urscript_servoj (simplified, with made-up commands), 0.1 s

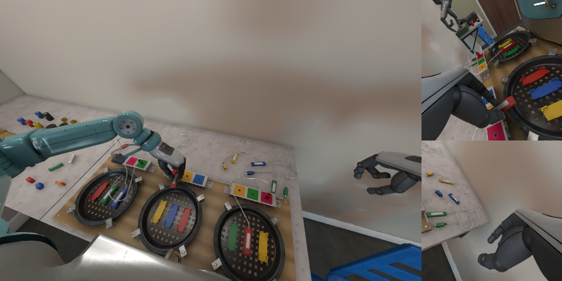R joints 66 88 -57 127 79 -55 17, 438 -331 170, 0 0 -100, 91 42 0, 14, tips 15 27 125, 15 67 125, 7 43 74. L joints 54 68 -58 124 97 -62 -34, 356 203 78, -13 -2 -99, -16 99 1, 5, tips 15 -33 125, 16 -59 126, 6 -46 63. Torso joints 262. Base. Head 16 48. Camera 162 22 523, 64 18 -74, 27 -96 0
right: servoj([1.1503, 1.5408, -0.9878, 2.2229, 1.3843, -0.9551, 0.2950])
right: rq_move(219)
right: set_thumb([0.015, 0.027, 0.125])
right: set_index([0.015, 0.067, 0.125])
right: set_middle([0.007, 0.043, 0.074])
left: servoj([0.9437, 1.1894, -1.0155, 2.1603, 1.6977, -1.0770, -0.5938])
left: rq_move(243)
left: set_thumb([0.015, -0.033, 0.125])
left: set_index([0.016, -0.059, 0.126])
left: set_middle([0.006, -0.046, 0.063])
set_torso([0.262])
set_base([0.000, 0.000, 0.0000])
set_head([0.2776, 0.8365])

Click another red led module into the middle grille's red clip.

right: servoj([1.1501, 1.5404, -0.9880, 2.2230, 1.3834, -0.9550, 0.2955])
right: rq_move(218)
right: set_thumb([0.016, 0.027, 0.125])
left: servoj([0.9262, 1.1873, -1.0590, 2.3135, 1.6035, -1.0477, -0.4880])
left: rq_move(255)
left: set_thumb([0.016, -0.045, 0.121])
left: set_index([0.018, -0.046, 0.122])
left: set_middle([0.006, -0.045, 0.063])
set_base([0.000, 0.000, -0.0001])
set_head([0.2748, 0.8368])
